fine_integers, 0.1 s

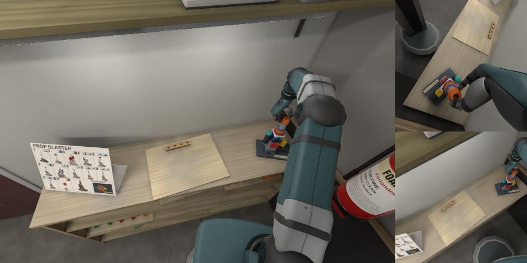R 681 -135 287, 9 -59 -80, -12 79 -60, 15, tips 15 24 125, 15 65 125, 6 44 69. Base. Head 11 51. Camera 14 187 927, 61 12 -78, 19 -98 0
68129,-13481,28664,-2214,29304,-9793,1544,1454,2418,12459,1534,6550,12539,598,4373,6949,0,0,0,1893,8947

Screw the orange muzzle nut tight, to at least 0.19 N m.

68527,-13487,28553,4507,30418,-10153,44,1651,3154,12344,1617,5844,12356,586,4375,7006,-1,0,1,1886,8947
